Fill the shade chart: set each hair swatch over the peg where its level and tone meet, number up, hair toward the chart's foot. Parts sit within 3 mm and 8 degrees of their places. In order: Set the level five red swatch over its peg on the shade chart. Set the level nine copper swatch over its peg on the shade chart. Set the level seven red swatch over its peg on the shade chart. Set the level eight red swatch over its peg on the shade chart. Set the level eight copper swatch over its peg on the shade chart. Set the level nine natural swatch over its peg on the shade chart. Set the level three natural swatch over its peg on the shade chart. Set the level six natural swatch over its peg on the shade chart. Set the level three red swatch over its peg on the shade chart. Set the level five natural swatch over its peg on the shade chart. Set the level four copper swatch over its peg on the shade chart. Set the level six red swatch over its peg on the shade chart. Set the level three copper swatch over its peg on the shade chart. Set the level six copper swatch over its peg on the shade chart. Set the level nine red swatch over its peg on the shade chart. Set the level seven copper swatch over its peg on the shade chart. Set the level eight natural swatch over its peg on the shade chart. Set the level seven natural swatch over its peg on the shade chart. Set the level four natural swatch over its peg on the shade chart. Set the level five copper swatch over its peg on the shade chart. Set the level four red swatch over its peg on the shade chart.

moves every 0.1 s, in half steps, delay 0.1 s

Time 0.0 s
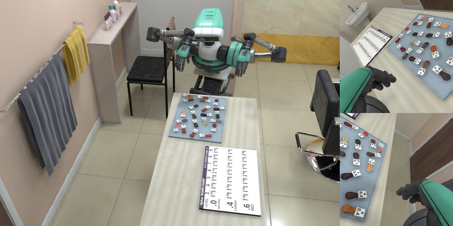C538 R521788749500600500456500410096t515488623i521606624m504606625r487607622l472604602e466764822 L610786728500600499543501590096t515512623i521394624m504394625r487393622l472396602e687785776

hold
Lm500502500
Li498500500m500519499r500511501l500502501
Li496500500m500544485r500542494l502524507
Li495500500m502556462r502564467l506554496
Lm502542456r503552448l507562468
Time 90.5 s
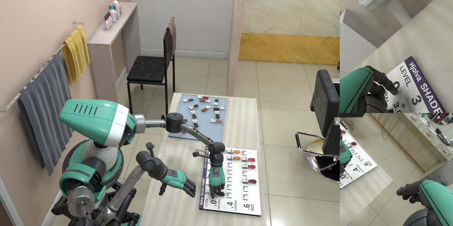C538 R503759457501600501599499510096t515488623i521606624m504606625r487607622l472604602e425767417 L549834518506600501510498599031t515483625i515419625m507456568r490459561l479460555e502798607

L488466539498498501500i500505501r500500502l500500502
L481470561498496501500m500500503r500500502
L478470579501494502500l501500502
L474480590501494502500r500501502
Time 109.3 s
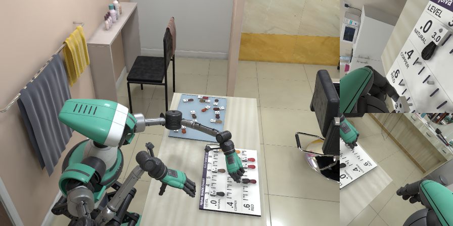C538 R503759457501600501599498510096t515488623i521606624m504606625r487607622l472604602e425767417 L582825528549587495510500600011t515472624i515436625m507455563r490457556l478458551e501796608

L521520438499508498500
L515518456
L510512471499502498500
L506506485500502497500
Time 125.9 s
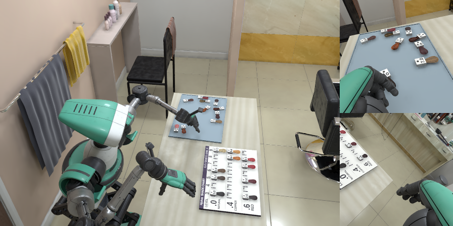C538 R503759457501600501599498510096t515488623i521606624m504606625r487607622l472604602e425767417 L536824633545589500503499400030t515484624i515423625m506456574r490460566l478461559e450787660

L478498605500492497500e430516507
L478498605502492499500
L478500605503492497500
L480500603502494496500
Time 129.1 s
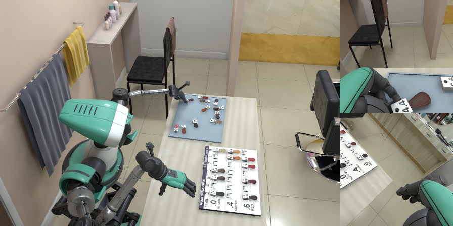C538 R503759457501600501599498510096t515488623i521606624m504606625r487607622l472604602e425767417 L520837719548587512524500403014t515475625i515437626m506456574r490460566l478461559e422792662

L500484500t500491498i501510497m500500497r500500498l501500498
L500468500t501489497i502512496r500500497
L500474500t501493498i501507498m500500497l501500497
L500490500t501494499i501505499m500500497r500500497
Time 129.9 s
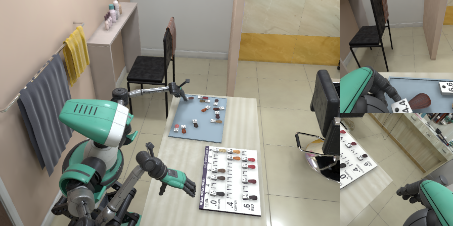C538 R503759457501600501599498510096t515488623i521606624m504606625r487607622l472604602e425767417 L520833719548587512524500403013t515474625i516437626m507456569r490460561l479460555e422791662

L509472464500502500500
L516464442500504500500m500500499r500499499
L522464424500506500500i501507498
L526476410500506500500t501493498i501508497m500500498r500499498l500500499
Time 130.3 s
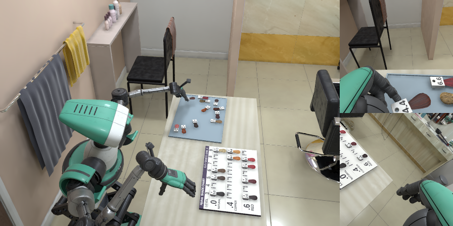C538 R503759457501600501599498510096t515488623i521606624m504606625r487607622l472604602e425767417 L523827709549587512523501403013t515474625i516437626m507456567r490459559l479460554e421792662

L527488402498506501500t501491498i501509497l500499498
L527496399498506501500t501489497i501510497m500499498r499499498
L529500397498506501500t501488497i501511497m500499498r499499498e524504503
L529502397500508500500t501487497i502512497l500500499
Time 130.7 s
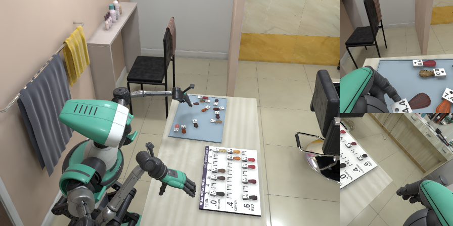C538 R503759457501600501599498510096t515488623i521606624m504606625r487607622l472604602e425767417 L528824688549587510518501402013t516474624i515438625m507455565r490458557l478459552e423791662

L530500399499508498500i502513496
L527502399498506501500m500500499
L527500399498506501500t501490498i501511497
L530500399498508501500t501488497i502512496
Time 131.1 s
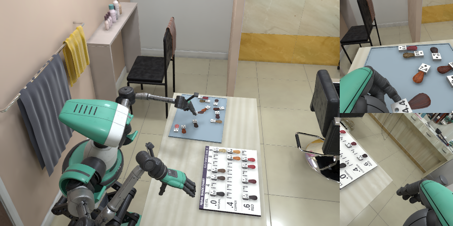C538 R503759457501600501599498510096t515488623i521606624m504606625r487607622l472604602e425767417 L534825665550587507514501401013t516474624i515438625m507455563r490457556l478459551e431790663

L528500400498508501500t501489497i502510497r500499499
L527500399500506500500t501491498i501509497
L527500399500506500500t501495499i501505499
L527500399500506500500m500500502r500501501l501500501
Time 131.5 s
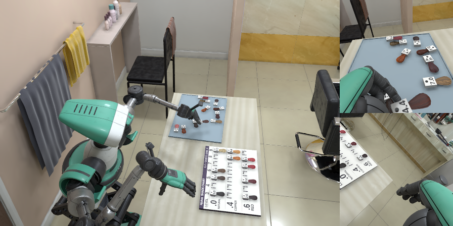C538 R503759457501600501599498510096t515488623i521606624m504606625r487607622l472604602e425767417 L540825643550587505509501400013t516474624i515437625m507455563r490457556l478459551e445788661

L528500400500506500500m500501502r500501502
L528498400498508501500m500501502l501500502
L528498400498508501500e581488463
L528500400500506500500e582484455
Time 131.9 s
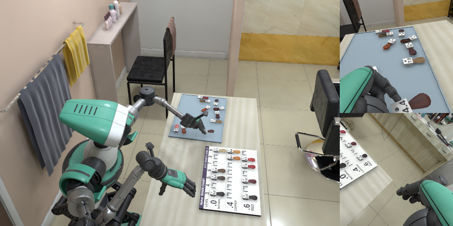C538 R503759457501600501599498510096t515488623i521606624m504606625r487607622l472604602e425767417 L546825621550587502504500400013t516474624i516437626m507456565r490458558l479459553e462786656

L527500399499506498500e578484450
L527500399500508500500e574486445
L527500402500508500500t500493499i500507498
L528498400500506500500t500495499i500506498m500500501
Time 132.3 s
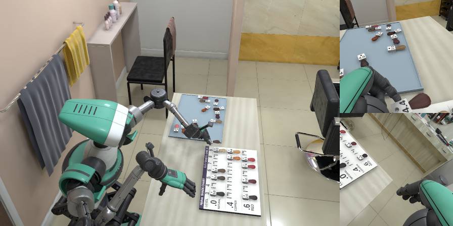C538 R503760457501600501599498510096t515488623i521606624m504606625r487607622l472604602e425767417 L552825598550587500499501400013t516474624i516437626m507456565r490458558l479459553e480782644

L527498399498506501500t501493499i501507498
L527498399497506500500t501492498i501508498m500499500l500500499
L527500399499508498500t501491497i502510497m500499498r500500499e549490422
L528500400500508500500t501489497i502511497r500499498
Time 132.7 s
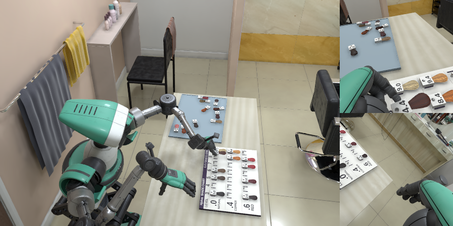C538 R503759457501600501599498510096t515488623i521606624m504606625r487607622l472604602e425767417 L557825576549587497495500400013t516474624i515437626m507456565r490458558l478459553e493782628

L528498400500508500500t501489497i502512496l500500499
L526500400500506500500t501488497i502513496
L527500402499506498500
L527504404499508498500m500500499e519498414
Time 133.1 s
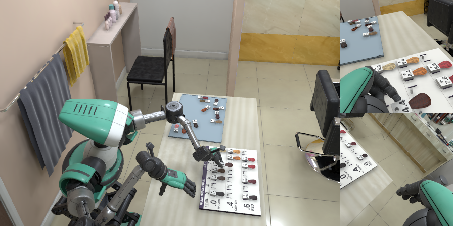C538 R503759457501600501599499510096t515488623i521606624m504606625r487607622l472604602e425767417 L563825554549587495490500401012t516474624i516438625m507455563r490457556l478459551e502781609

L525508411499508498500e513498416
L521512422
L517520436499504498500
L514520454499504498500
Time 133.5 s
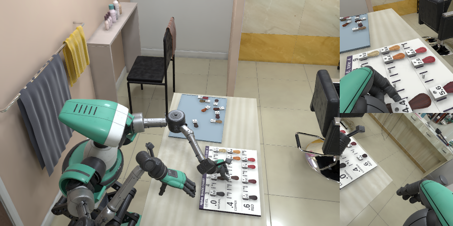C538 R503759457501600501599498510096t515488623i521606624m504606625r487607622l472604602e425767417 L568827535549587493486500401012t516474624i516438625m507455563r490457556l478459551e505782590

L508514469
L504506483t501490498i501510497
L502502493t500494499i500506498
L502500499500502500500t500495500i500505499m500500501r500500501
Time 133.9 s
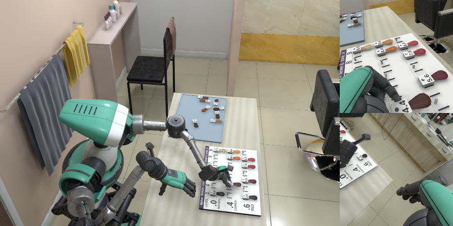C538 R503759457501600501599498510096t515488623i521606624m504606625r487607622l472604602e425767417 L570830529549587492485500401013t516474624i516438625m507455563r490457556l478459551e504784582

Lt501495499m499500502r500501501l501500501
Lm499501503r500501502
hold
L497500500500500497500
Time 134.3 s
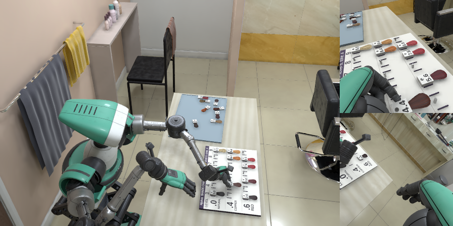C538 R503759457501600501599498510096t515488623i521606624m504606625r487607622l472604602e425767417 L570830529549587492484500401013t516474624i515437626m506456565r490458558l479459552e504784582

L496500501501506492500
L496504501501512486500
L497506503499510490500
L498508501
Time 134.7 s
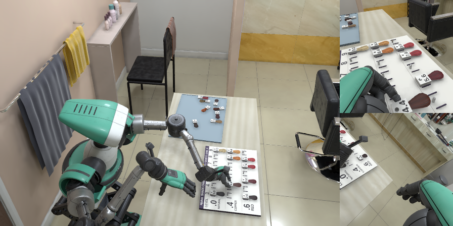C538 R503759457501600501599498510096t515488623i521606624m504606625r487607622l472604602e425767417 L569831528554583489478502402013t516474624i515437626m506456565r490458558l479459552e505784585

L501508502
L500512500
L499516498
L499518498
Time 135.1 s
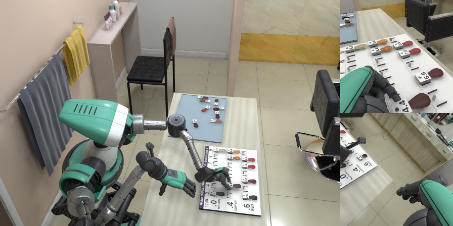C538 R503759457501600501599498510096t515488623i521606624m504606625r487607622l472604602e425767417 L570833529554583489478501403013t516474624i515437626m506456565r490458558l479459552e505785586

L500512500t499495499i501507498l500501501e500500497
L500506500
L500502503
L500502506
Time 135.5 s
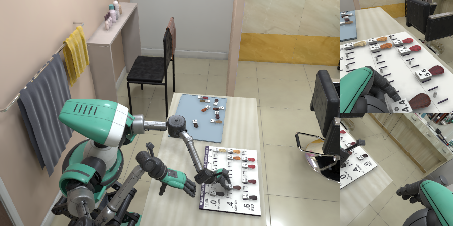C538 R503759457501600501599498510096t515488623i521606624m504606625r487607622l472604602e425767417 L570835529555583489478501403012t516474624i515437626m506456565r490458558l478460553e505786585

Lt499494499i501508498
Lt500495499i501506498
Lt500494499i501505499
hold
hold
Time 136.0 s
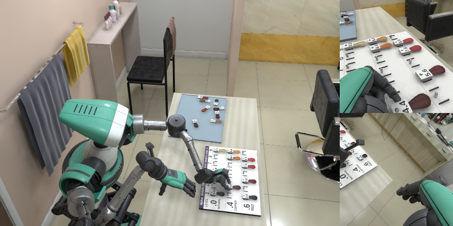C538 R503759457501600501599498510096t515488623i521606624m504606625r487607622l472604602e425767417 L570836529554583488478501403013t516475624i516437625m506456565r490458558l478460553e505786586

hold
L500500503
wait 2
L500500500t500494499i500504499
Lt500498500i500501500
Lt500501500i500499500
L500500500t500502500i500499500
Lt500502500i500498500
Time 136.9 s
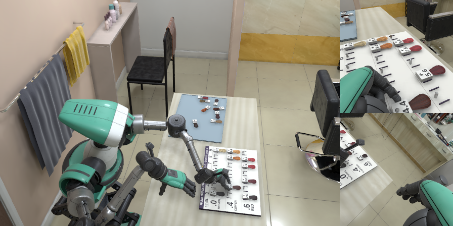C538 R503759457501600501599498510096t515488623i521606624m504606625r487607622l472604602e425767417 L570836529554583489478501403014t516476625i516437626m506456565r490458558l478460553e505786586

Lt500503500i500497500
Lt500506500i500493500m500500501r500500501l500500501
L500498500t499512500i500488500m500501505r500501504l500500503
L500482500t498512500i499489500r500501505
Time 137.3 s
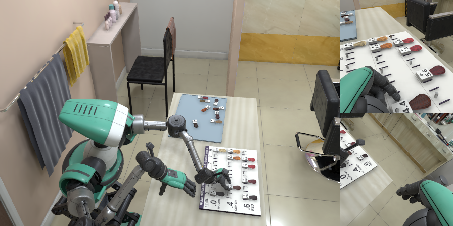C538 R503759457501600501599498510096t515488623i521606624m504606625r487607622l472604602e425767417 L570836529554583489478501403021t517479624i516432626m506456566r490458559l478460554e505786586

L499466498t498510500m500500506l500500503
L499474498t499500500m500499504r500501503
L500490500t500495500r500500502l500500502
Lm500500502r500500502
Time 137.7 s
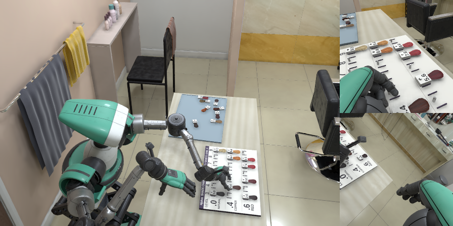C538 R503759457502600501599498510096t515488623i521606624m504606625r487607622l472604602e425767417 L569831529554583489478501403034t515489624i515423626m506456573r490459564l478460557e505784586

L500498500t500496500
hold
Lr500501501l501501501
L497494513
L495484531
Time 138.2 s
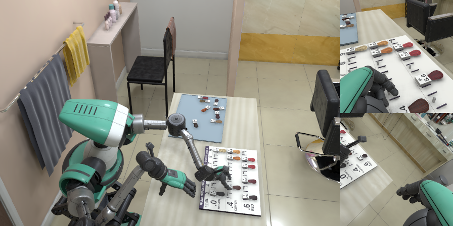C538 R503759457501600501599498510096t515488623i521606624m504606625r487607622l472604602e425767417 L570831529554583489478501403029t515484625i515422626m506457574r490459566l478460559e505784586

L493474553e497480555
L491470576500498500500
L488474591
L486488601501498502500
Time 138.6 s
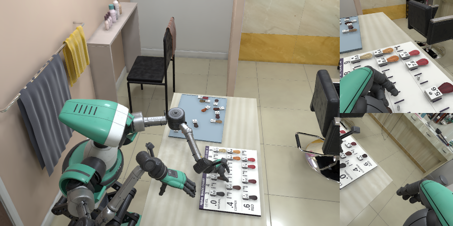C538 R503759457501600501599498510096t515488623i521606624m504606625r487607622l472604602e425767417 L568826540555583489478501402029t515484625i515422626m506457574r490460566l479461559e504781597

L485496607e472492594
L485498607
L484498605500498503500
L485500607
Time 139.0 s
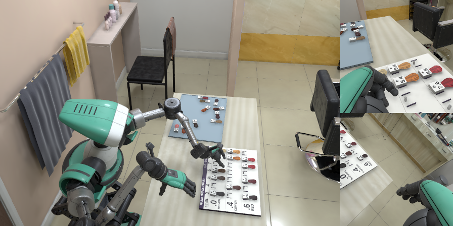C538 R503760457501600501599498510096t515488623i521606624m504606625r487607622l472604602e425767417 L566824563555583489479502402029t515484625i515422626m506457574r490460566l479461559e498780619

L485500607
L485500607501498502500e441500576
L485498607
L484498605
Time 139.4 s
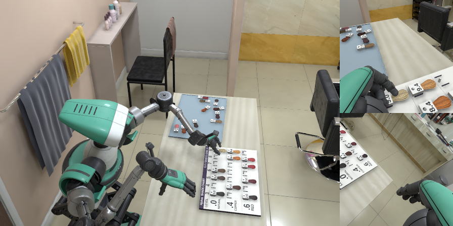C538 R503759457501600501599498510096t515488623i521606624m504606625r487607622l472604602e425767417 L563825586554584490480501402029t515484625i515422626m506457574r490460566l479461559e487781637

L484500605500498503500
L485500607
L485498607
L485498607
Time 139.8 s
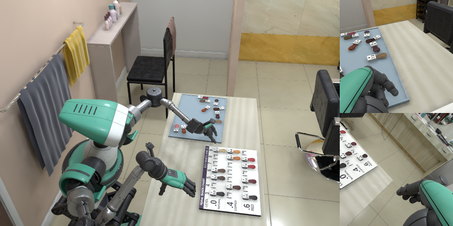C538 R503759457501600501599498510096t515488623i521606624m504606625r487607622l472604602e425767417 L560825609552585490480501402029t515484625i515422626m506457574r490460566l479461559e471784651

L484498605500498500500
L485500607
L485498607
L485498607501498502500e439514515
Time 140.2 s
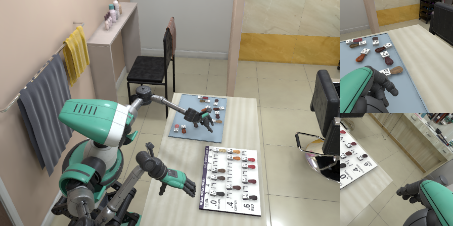C538 R503759457501600501599498510096t515488623i521606624m504606625r487607622l472604602e425767417 L557825633552585491481501402029t515484625i515422626m506457574r490460566l479461559e455786659

L485498607e448514513
L485500607e451512510
L485498607498498501500e455510509
L482498606e464510504
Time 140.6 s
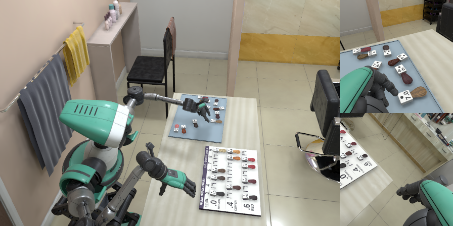C538 R503759457501600501599498510096t515488623i521606624m504606625r487607622l472604602e426767417 L554824656551585491482501402029t515484625i515422626m506457574r490460566l479461559e443789662

L484498605
L487500605
L485500607
L485498607501498502500
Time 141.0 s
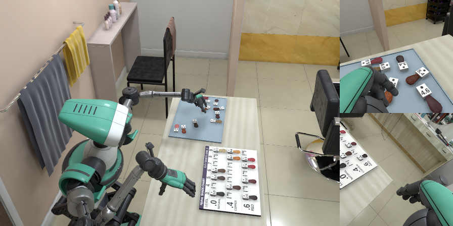C538 R503759457501600501599498510096t515488623i521606624m504606625r487607622l472604602e425767417 L551825680550586491482500402029t515484625i515422626m506457574r490460566l479461559e437790662

L485498607e500504500
L485498607e507504499
L485502604500498500500e514500498
L487506597e520496499
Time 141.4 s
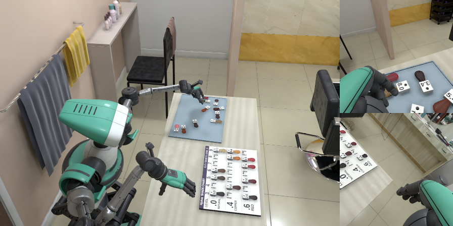C538 R503759457501600501599498510096t515488623i521606624m504606625r487607622l472604602e425767417 L548825703550586491483500402029t515484625i515422626m506457574r490460566l479461559e437791662

L488514586e524496498
L491522573503498500500e527494498
L492526556e527496495
L495522538e521500498
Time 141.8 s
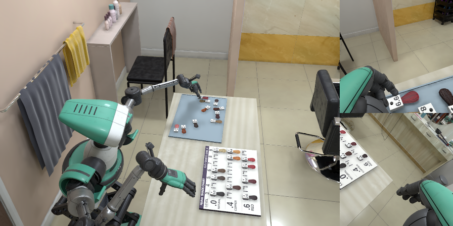C538 R503759457502600501599498510096t515488623i521606624m504606625r487607622l472604602e425767417 L546828723549587491483500401029t515484625i515422626m506457574r490460566l479461559e442790662

L498514523500498500500
L499506511
L500502506
hold
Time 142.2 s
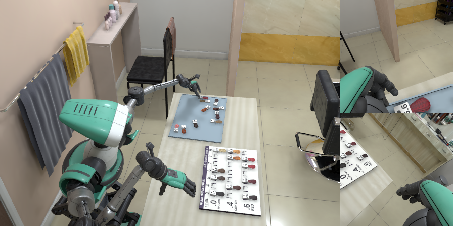C538 R503759457501600501599498510096t515488623i521606624m504606625r487607622l472604602e425767417 L545831729549587492484500401029t515484625i515422626m506457574r490460566l479461559e445790661

hold
hold
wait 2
L500500497
hold
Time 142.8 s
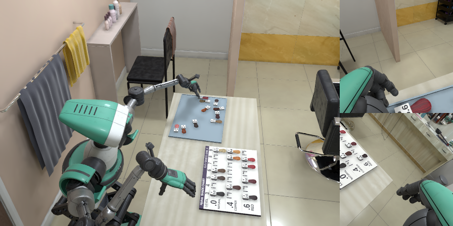C538 R503759457501600501599498510096t515488623i521606624m504606625r487607622l472604602e425767417 L545831729549587492484500401029t515484625i515422626m506457574r490460566l479461559e445790661

hold
hold
L496512501500498500500t500495500i500506500
L494524500500496500500
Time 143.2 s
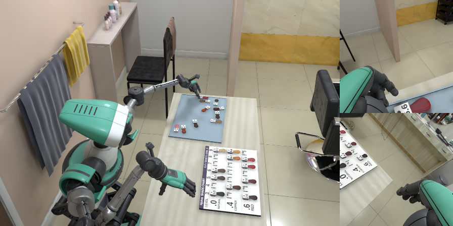C538 R503759457501600501599498510096t515488623i521606624m504606625r487607622l472604602e425767417 L545832729549587492485500401029t515484625i515422626m506457574r490460566l479461559e445790661

L496524501t500495500i500506500
L498516501t500496500i500506500
L500512500t500496500i500506500
L500508500t500496500i500506500
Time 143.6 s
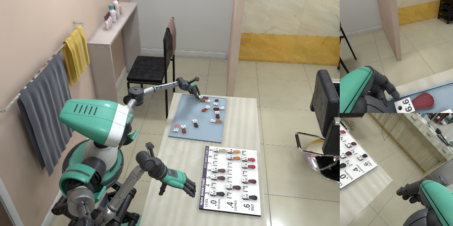C538 R503759457501600501599498510096t515488623i521606624m504606625r487607622l472604602e425767417 L544837729549587493486500401020t515478625i515430626m506457574r490460566l479461559e445790661

L499506498t500495500i500506500
Lt500495500i500507500
Lt500495500i500507500
Lt500497499i500504499
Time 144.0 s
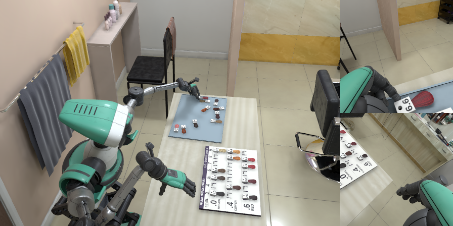C538 R503759457501600501599498510096t515488623i521606624m504606625r487607622l472604602e425767417 L544837728549587493486500401013t515474625i515435626m506457574r490460566l479461559e445790661

Lt500493498i501509497m500500499r500500498l500500499
Lt501488496i502513495m500500497r500500497l500500497
L500502500t501488497i502512496l501500497
Lt500492498i501507498m500500497r500500497
Lt500493499i501506499m500500497r500500497l501499498
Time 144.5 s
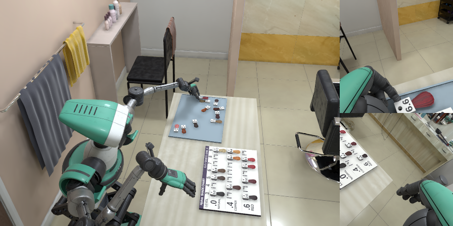C538 R503759457501600501599498510096t515488623i521606624m504606625r487607622l472604602e425767417 L544837728549587493486500401012t515474624i515437625m506457572r490460564l479461557e445790661

L500498500i501505499m500500497l500500498
L500482500i501506498m500500497r500500497l500500498
L501466502t500494499m500500497r500499498l500499498
L500472500m500500497
